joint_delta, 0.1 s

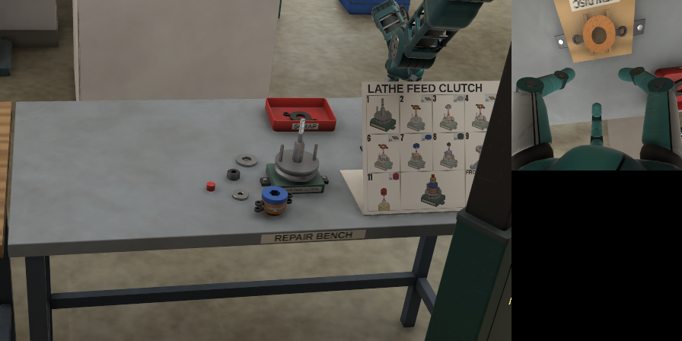R joints 43 36 55 -35 -110 -65, 378 -353 93, 1 0 -100, 96 27 1, 76, tips 0 -46 152, 40 23 152, -40 23 152. Torso joints 825. Base. Camera -626 1405 1087, 54 -66 -53, -73 -68 9

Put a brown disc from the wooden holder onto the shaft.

R499501496492502485501t500500500i500501500m500501500 B500500500
